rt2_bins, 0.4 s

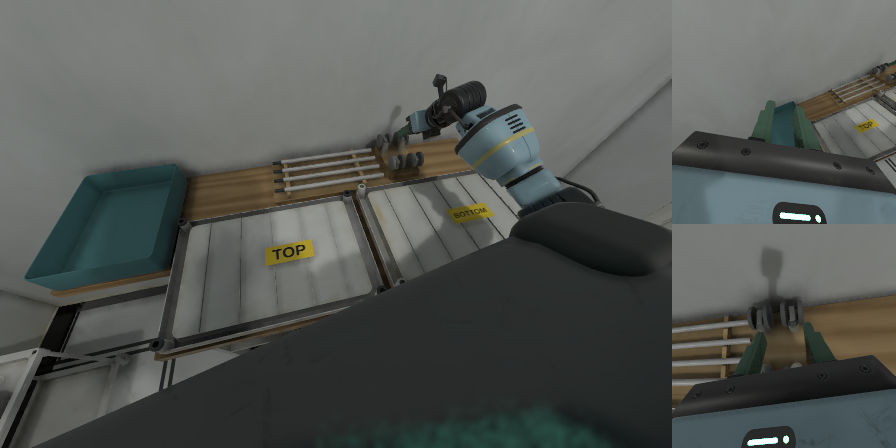R 662 -492 124, 68 -3 -74, -6 -100 -2, 52. L 398 407 557, 87 -37 -34, -49 -75 -43, 26. Base. Head -23 54. Camera 161 -29 524, 54 -23 -81, -39 -92 0

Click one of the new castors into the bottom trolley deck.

0 146 118 108 125 147 109 134 128 128 128 128 128 128 195 128 128 128 128 128
